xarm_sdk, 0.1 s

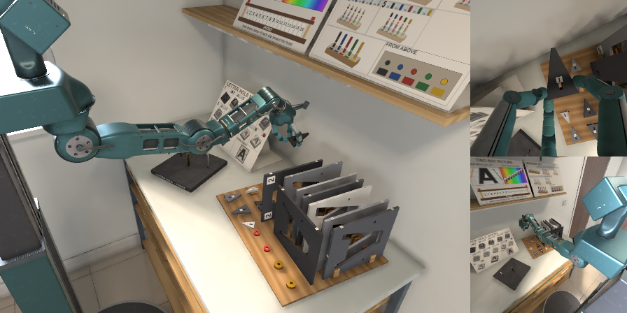R 799 7 1063, 34 -6 -94, -79 -56 -25, 34, tips 0 -10 151, 46 26 153, -11 6 153. Base. Camera 45 -846 1713, 43 72 -55, 86 -51 1
arm.set_servo_cartesian([798.9, 7.3, 1062.9, -165.1, -13.7, -58.1])
arm.set_gripper_position(195)
arm.move_thumb(0.0, -10.2, 150.6)
arm.move_index(45.7, 26.4, 152.9)
arm.move_middle(-11.0, 6.4, 152.6)
base.move(0.0, 0.0, 0.0)

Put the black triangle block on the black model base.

arm.set_servo_cartesian([788.2, 24.3, 1057.2, -166.6, -13.2, -56.2])
arm.set_gripper_position(105)
arm.move_thumb(0.0, -0.2, 144.7)
arm.move_index(35.6, 21.0, 152.2)
arm.move_middle(-4.8, 3.1, 149.8)
